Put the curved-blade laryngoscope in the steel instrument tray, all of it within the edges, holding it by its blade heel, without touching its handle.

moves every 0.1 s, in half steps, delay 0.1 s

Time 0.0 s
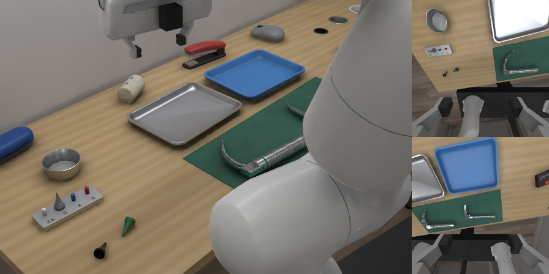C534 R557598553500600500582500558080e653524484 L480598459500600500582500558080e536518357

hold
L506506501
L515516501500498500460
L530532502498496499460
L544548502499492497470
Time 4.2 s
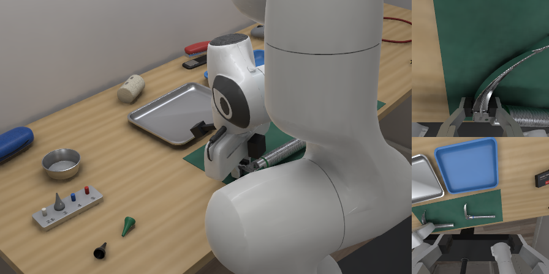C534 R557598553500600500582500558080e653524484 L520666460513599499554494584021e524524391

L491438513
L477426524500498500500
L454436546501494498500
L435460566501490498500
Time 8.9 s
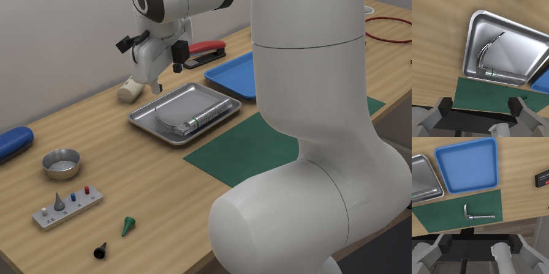C534 R557598553500600500582500558080e653524484 L481634496512599501542494590080e514528396

hold
hold
hold
hold
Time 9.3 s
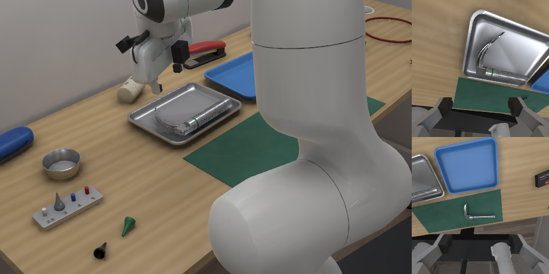C534 R557598553500600500582500558080e653524484 L481634496512599501542494590080e514528396

done
